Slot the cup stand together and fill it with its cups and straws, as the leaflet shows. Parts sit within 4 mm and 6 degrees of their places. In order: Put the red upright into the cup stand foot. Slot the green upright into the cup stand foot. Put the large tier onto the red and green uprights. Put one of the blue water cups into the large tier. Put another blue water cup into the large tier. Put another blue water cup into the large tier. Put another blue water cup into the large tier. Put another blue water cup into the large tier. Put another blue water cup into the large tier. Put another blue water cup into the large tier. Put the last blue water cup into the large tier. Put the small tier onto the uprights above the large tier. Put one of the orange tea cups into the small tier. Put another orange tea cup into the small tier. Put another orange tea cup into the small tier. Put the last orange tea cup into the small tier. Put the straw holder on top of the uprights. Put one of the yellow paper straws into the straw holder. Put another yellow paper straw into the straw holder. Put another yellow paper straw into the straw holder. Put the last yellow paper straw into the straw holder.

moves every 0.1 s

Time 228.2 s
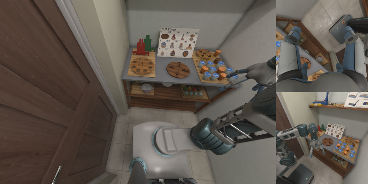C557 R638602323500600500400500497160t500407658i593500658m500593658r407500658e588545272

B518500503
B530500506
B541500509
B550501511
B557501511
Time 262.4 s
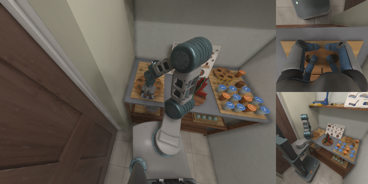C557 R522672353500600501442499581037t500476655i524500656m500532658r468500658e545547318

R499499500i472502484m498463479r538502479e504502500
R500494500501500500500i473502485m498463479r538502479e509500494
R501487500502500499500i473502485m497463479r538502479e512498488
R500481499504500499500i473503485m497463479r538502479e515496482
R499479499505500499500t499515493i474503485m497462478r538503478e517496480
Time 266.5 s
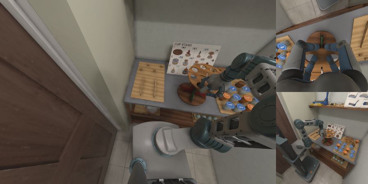C557 R612626335503599516465486593037t500476656i524500656m500532657r468500658e580545262

R500507500t499508497i484509493m492461476r540508475
R499505501t499508497i484510493m492461476r540508475
R498502501t499508497i484510493m492461476r540508475
R496500502t499509497i484510493m492461476r540508475
R496499502t499509497i484510493m492461476r540508475
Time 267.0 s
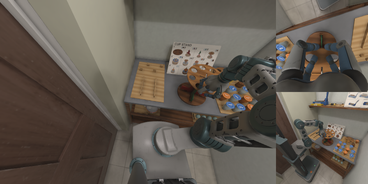C557 R612628336503599516465486593037t500476656i524500656m500532657r468500658e580545262

R496499502t499509496i484510493m491461476r540508475
R496500502t499509496i484510493m491461476r540508475
R498500501500499498500t499509496i484510493m491461476r540508475
R501500500499499496500t499509497i484510493m491461476r540508475
R503500500499500496500t499509496i484510492m491461476r540508474
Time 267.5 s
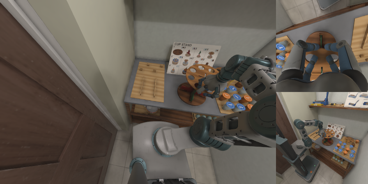C557 R611628337506599515464488593037t500476656i524500656m500532657r468500658e580545262

R504500501t499509496i484510493m491461476r540508475
R504500502t499509496i484510493m491461476r540508475
R503500503t499508497i484510493m491461476r540508475
R502500504t499508497i484510493m491461476r540508475
R501499504t499508497i484510493m491461476r540508475
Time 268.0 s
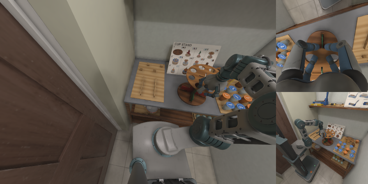C557 R612628338507599515464489593037t500476656i524500656m500532657r468500658e580545264

R501498502499500500500t499509496i484510492m491461476r540508475
R500498499498500501500t499509496i484510492m491461476r540508475
R499499497497500501500t499509496i484510492m491461476r540508475
R499499497496500502500t499508497i484510493m491461476r540508475
R499499499497500502500t499508497i484510493m491461476r540508475
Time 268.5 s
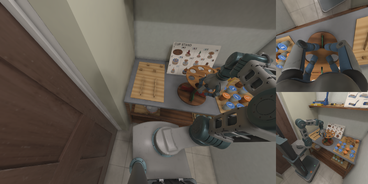C557 R612628337505599510465493593037t500476655i524500656m500532657r468500658e581545267

Rt499508497i484510493m491461476r540508475
Rt499508497i484510493m491461476r540508475
R500499499500500499500t499508497i484510493m491461476r540508475
Rt499509497i484510493m491461476r540508475
Rt499509497i484510493m491461476r540508475
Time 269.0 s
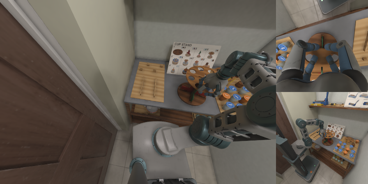C557 R612628337505600508465494593037t500476656i524500656m500532657r468500658e581545267

R499501500t499509496i484510493m491461476r540508475
R499507500t499509496i484510493m491461476r540508475
R499513500500500500500t499509496i484510493m491461476r540508475
R501516499500499501500t499508496i484510492m491461476r540508475
R502515499501498500500t499508496i484510492m491461476r540508475
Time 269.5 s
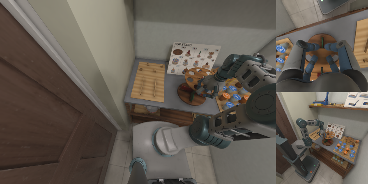C557 R612633337504600507464495593037t500476655i524500656m500532657r468500658e582545269

R502512499501498500500t499508497i484510493m491461476r540508475
R500507500t499508497i485510493m491461476r540508475
R497505501500503500500t499508497i485510493m491461476r540508475
R495504502500505499500t499509497i484510493m491461476r540508475
R497505501t499509497i484510493m491461477r540508476
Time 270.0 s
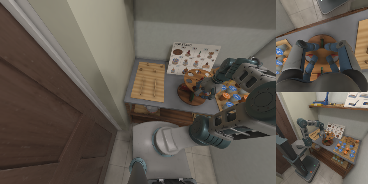C557 R611637337504600507466494594037t500476655i524500656m500532657r468500658e582545271

R501505500501499500500t499509497i484510493m491461477r540508476
R502504499t499509496i484510492m491461476r540508475
Rt499509496i484510492m491461476r540508475
Rt499509496i484510492m491461476r540508475
Rt499508496i484510493m491461476r540508475
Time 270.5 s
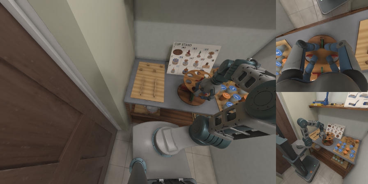C557 R612639337504600508465494593037t500476655i524500655m500532657r468500658e583545271

Rt499508496i485510493m491461476r540508475
R500504500t499508497i485510493m491461476r540508475
R500514500t499508497i484510493m491461476r540508475
R500523499500499500500t499508497i484510493m491461476r540508475
R500526500t499509497i484510493m491461476r540508475
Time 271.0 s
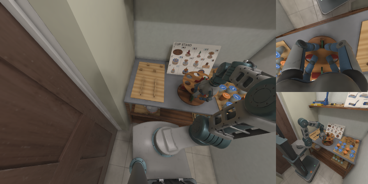C557 R612644337504600508465494593037t500476655i524500656m500532657r468500658e584545274

R500527500t499509497i484510493m491461476r540508475
R500527500501500499500t499509497i484510493m491461476r540508475
R500526499t499509497i484510493m491461477r540508476
R500524499t499509497i484510493m491461477r540508476
R500520500t499509497i484510493m491461477r540508476
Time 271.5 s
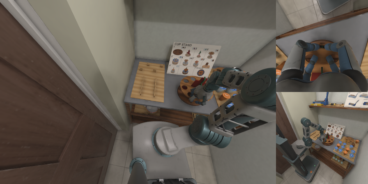C557 R612658337504600508464494593037t500476656i524500656m500532657r468500658e587546282

R500516500t499509496i484510492m491461476r540508475
R500509500t499509496i484510492m491461476r540508475
R500504500t499509496i484510492m491461476r540508475
Rt499508496i485510493m491461476r540508475
Rt499508496i485510493m491461476r540508475
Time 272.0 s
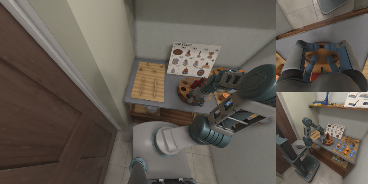C557 R612663337504600508464494593037t500476655i524500655m500532657r468500658e589546285

Rt499509496i485510493m491461476r540508475
R499500500500500500500t499506498i488503495m497469484r532506483
R499499500t500502500i496503499m497489496r511502496
R500499500t500499500i501500500m500501500r499500500
R500498500t500497500i503500500m500503500r497500500
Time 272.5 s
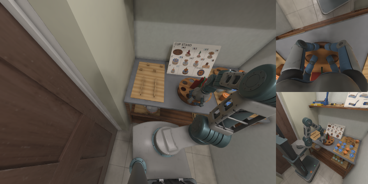C557 R612663337504600507464495593040t500475655i525500656m500534658r466500658e588546285

Rt500495500i505500500m500504500r496500500
R500497500t500481501i520500501m500514499r486500499
R500496500r488500499
R500491500t500487501i514500501m500507499r493500499
R499486500m500501500r499500500
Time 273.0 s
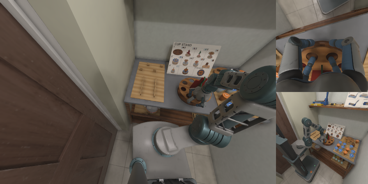C557 R612660337504600508464494593072t500456656i544500657m500546657r454500657e588546284

R494484501500499500500t500498501
R487485504500498500500
R477482509500494500500
R469478514500490500500
R464476520499486500500
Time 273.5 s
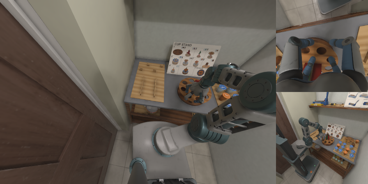C557 R601650341504600508455494589072t500454657i545500657m500546657r454500657e583545278

R463478525499484500500
R463481529500485501500
R466484530500487501500
R472488525500490500500e499501517
R480493520500494500500
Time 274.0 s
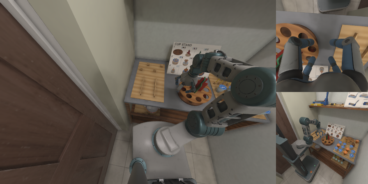C557 R584641354502600508435495576072t500454657i545500657m500546657r454500657e580545283

R490497510
R497499504
hold
hold
hold
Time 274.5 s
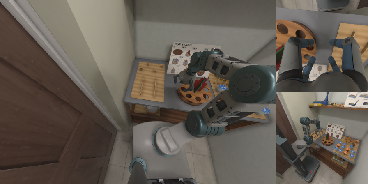C557 R582641356502600509435495576072t500454657i545500657m500546657r454500657e580545286

R500500500500499500500 B500500502
B498500506
B495500514
B492500521
B489500528
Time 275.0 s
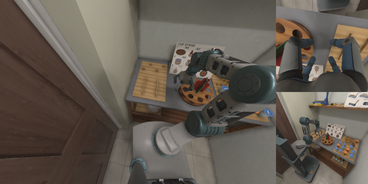C557 R582641356501600508434495575072t500454657i545500657m500546657r454500657e580545286

R499500500 B487500535
B484499542
B482499547
B480499552
B478499556
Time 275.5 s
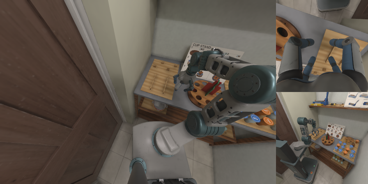C557 R582641356501600508434495575072t500454657i545500657m500546657r454500657e581545286

B476499562
B474498567
R499500500 B473498572
B472498574
B471498576
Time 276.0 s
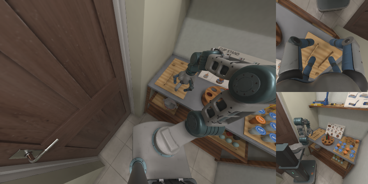C557 R582641356501600508434495575072t500454657i545500657m500546657r454500657e581545286

B469498579
B468497582
B468497583
B469497582
B469497580
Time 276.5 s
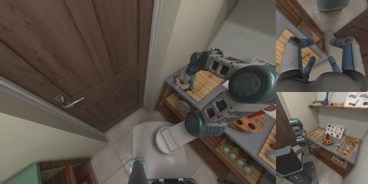C557 R582641356502600508434495575072t500454657i545500657m500546657r454500657e581545286

B468497581
B468497580
B469497579
B471497576
B472497572
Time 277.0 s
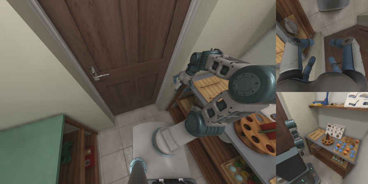C557 R582641356502600508434495575072t500454657i545500657m500546657r454500657e581545286

B473498568
B474498565
B476498562
B478498558
B481498551
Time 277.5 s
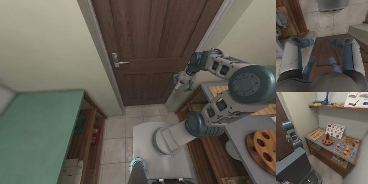C557 R582641356502600508434495575072t500454657i545500657m500546657r454500657e581545286

R501500500 B483498545
B485498540
B487499534
B489499528
R501500500 B492499522
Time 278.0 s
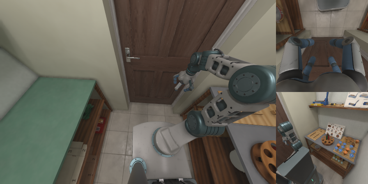C557 R582641356502600509434495575072t500454657i545500657m500546657r454500657e580545286

B495499515
B498499508
B499499502
B498499497
B495499490
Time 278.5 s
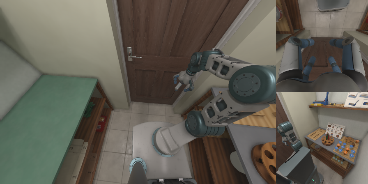C557 R582641356501600508434495575072t500454657i545500657m500546657r454500657e580545286

B493499481
B491499472
R501500500 B489499466
B486499460
B483500453
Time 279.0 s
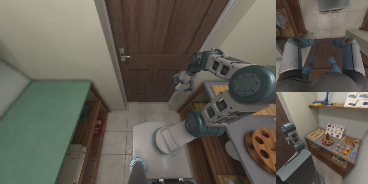C557 R582641356501600508434495575072t500454657i545500657m500546657r454500657e579545287

B481500446
R501500499500501500500 B480500439
B478501434
B476501428
B475502424
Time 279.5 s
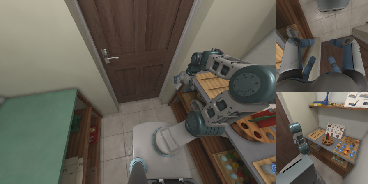C557 R583641356502600508435495576072t500454657i545500657m500546657r454500657e579545288

B473502419
B471503416
R500499499 B470503414
B469503412
B468504411
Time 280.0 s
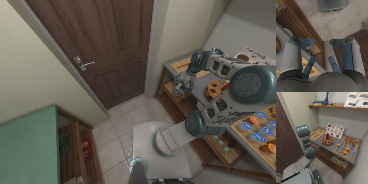C557 R583641356501600508435495576072t500454657i545500657m500546657r454500657e579545288

R500500500 B468504409
B467504410
B467504412
B467504412
B467504413
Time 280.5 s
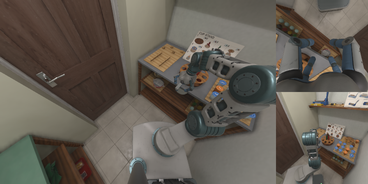C557 R583641356501600508435495576072t500454657i545500657m500546657r454500657e578545288

B467504414
B467504416
B468504419
B469504422
B470504425
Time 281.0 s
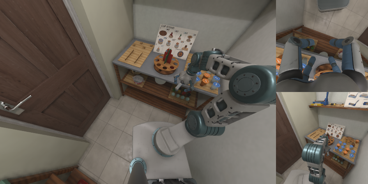C557 R583641356501600508435495576072t500454657i545500657m500546657r454500657e579545288

B471504429
B472503433
B473503436
R499500500 B475503438
B477503441
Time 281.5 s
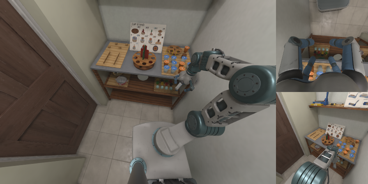C557 R583641356501600508435495576072t500454657i545500657m500546657r454500657e579545288

B479503447
R499500501 B481503452
B482502457
B484502463
B487502468
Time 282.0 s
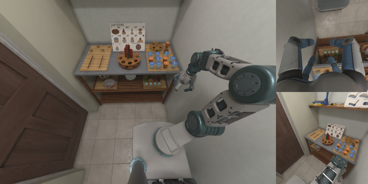C557 R583641356501600508435495576072t500454657i545500657m500546657r454500657e579545287

B489502473
B491502477
R499500500 B493502483
R499500501500499500500 B496502489
R499500501 B498502494
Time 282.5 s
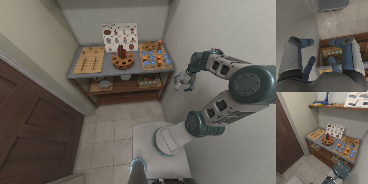C557 R582641357501600509434494575072t500454657i545500657m500546657r454500657e580545286

hold
hold
hold
B500500500
B502500501
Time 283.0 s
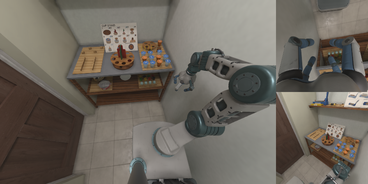C557 R582641356501600508434495575072t500454657i545500657m500546657r454500657e580545286

B509500502
B518500501
B528500498
B536499495
B543499496
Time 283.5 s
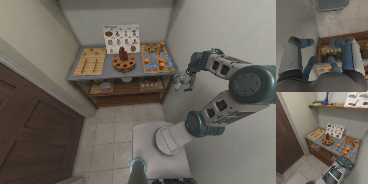C557 R582641356501600509434494575072t500454657i545500657m500546657r454500657e580545283

B550499499
B556499502
B561499503
B565499504
B568499506
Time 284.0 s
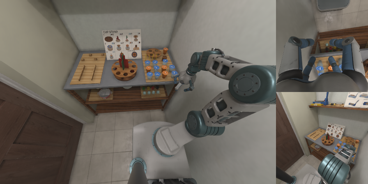C557 R582641356501600509434494575072t500454657i545500657m500546657r454500657e580545282

B569499507
B569499508
B567499509
B565500510
B561500510
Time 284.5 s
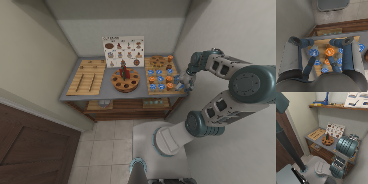C557 R582641356501600508434495575072t500454657i545500657m500546657r454500657e580545282

B556500508
B551499506
B544499506
B536499506
B528499506
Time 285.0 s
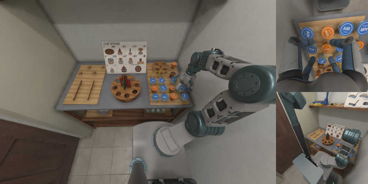C557 R582641356501600508434495575072t500454657i545500657m500546657r454500657e580545284

B520499505
B510499504
hold
hold
hold
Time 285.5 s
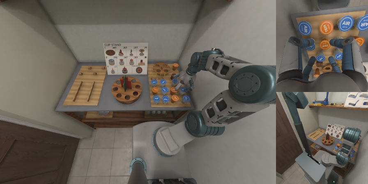C557 R582641356501600508434495575072t500454657i545500657m500546657r454500657e580545286

hold
hold
hold
B502500499
B507500498
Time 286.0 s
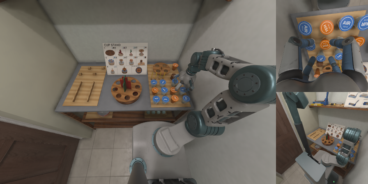C557 R582641357501600509434494575072t500454657i545500657m500546657r454500657e580545286

B509500497
B506500498
hold
hold
hold
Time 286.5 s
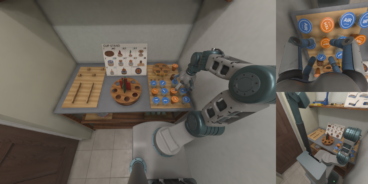C557 R582641356501600508434495575072t500454657i545500657m500546657r454500657e580545286

hold
R488500507t500503499i496500499m500496499r504500499
R476500514t500510497i485500496m500484496r516500496
R464501521499500500500t500504499i494500499m500493499r507500499
R457502524498501500500t500512497i482500495m500482495r518500495
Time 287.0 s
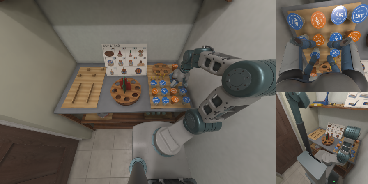C557 R571641363501600508434495575056t500461656i536500655m500536655r464500655e578545291

R454503526497501501500t500497502i507500502m500507502r493500502
R453506526497501501500
R454509526497501501500
R455513525497501501500t500497501i505500502
R457517524498501501500
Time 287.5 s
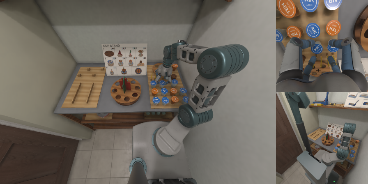C557 R547646376500600501436499577065t500458657i542500657m500542657r458500657e567548311

R461520521498501501500
R471519515
R482517511
R492510505
hold
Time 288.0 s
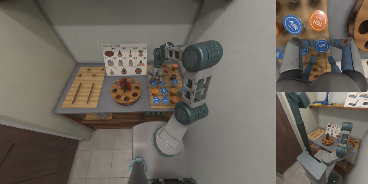C557 R536654382500600500437500577065t500458658i542500658m500542657r458500657e558552323

hold
R500499500
hold
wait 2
R500508500t500495500i505500500m500505500r495500500
R500517500
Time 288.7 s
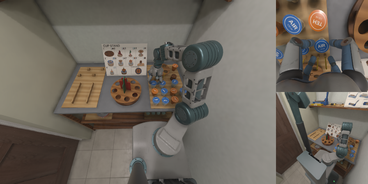C557 R536654382500600500436500577067t500457658i543500658m500543657r457500657e558552324

R500521500
R500519500
R500516500
R501513500
R501507500
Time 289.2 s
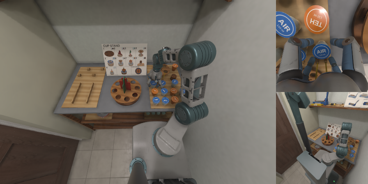C557 R536664382500600500436500577075t500453658i547500658m500547657r453500657e556555328

hold
R500500500
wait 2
Rt500512500i487500500m500489500r512500500
hold
Rt500513500i487500500m500489500r512500500
